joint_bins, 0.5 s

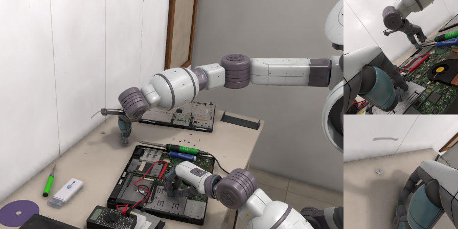R joints 118 -8 -94 54 -128 102 -62, 882 169 -1, 2 -2 -100, 54 -84 3, 4, tips 24 40 133, 27 73 135, 9 55 82. L joints 11 35 32 137 57 -54 -7, 557 398 36, 46 -12 -88, -85 22 -48, 0, tips 20 -54 149, 32 -65 155, 5 -63 154. Torso joints 291. Camera 212 1286 782, 35 -82 -45, -90 -43 8

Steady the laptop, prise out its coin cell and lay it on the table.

132 127 129 124 130 128 123 0 128 128 128 128 128 128 128 128 128 128 128 128 128 128 128 128 0 128 128 128 128 128 128 128 128 128 128
